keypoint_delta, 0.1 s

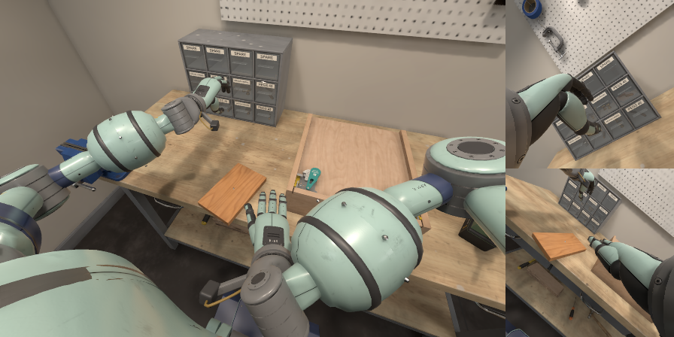R 24 433 179, 2 98 21, 12 -21 97, 30, tips 56 104 74, 27 144 96, 4 153 102, -17 145 97. L -98 342 613, 23 71 67, -23 71 -67, 50, tips 15 -15 124, 24 -79 125, 6 -80 125, -10 -40 66. Camera 534, 0 74 67, 100 0 0

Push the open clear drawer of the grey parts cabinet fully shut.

done
